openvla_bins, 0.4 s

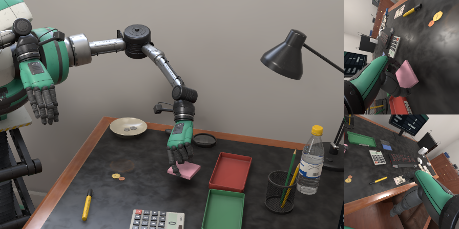R -343 -13 1552, -4 89 46, 55 40 -73, 96, tips 15 -12 123, 21 106 124, 4 106 125, -13 107 122, -28 104 102. L 37 159 1744, 30 92 25, 47 -38 80, 47, tips 16 -5 124, 15 -90 125, 6 -45 63, -11 -43 56, -22 -42 51. Camera 986, 4 -89 -46

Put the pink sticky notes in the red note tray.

128 128 128 128 128 128 255 128 128 128 128 128 128 128 128 128 128 128 128 128 128 128 206 123 146 132 102 118 85 128 128 128 128 128 128 128 128 128 128 128 128 128 128 128
